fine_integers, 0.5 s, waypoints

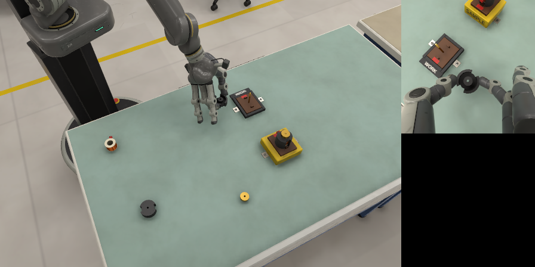R 657 231 81, 45 15 -88, 33 -94 0, 43, tips 0 -34 175, 30 103 174, 0 32 177, -30 100 174. Base. Camera 1124 -274 912, -41 36 -84, 69 72 -3
65679,23085,8139,-29303,-4965,-7339,4272,0,-3443,17518,3034,10273,17356,0,3159,17713,-3034,10014,17401,0,0,0

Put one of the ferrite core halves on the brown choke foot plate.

70058,31659,10196,-29029,-5903,-7161,2776,0,-1128,16829,3034,10851,16967,0,-318,16418,-3034,9509,17551,-11,0,5
